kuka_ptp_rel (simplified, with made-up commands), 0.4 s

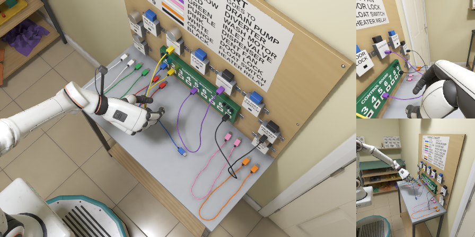R joints -15 10 120 118 -56 10, 682 -18 195, 70 0 -71, 1 -100 1, 17, tips 21 40 176, 22 94 178, 9 61 106, -14 57 94, -30 55 84. Torso joints 493. Base. Camera 362 -460 1368, 27 27 -92, 69 -72 -1

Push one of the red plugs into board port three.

PTP_REL {A1 -10.66, A2 5.12, A3 -6.94, A4 9.99, A5 -9.20, A6 3.84}
GRIP(16.9)
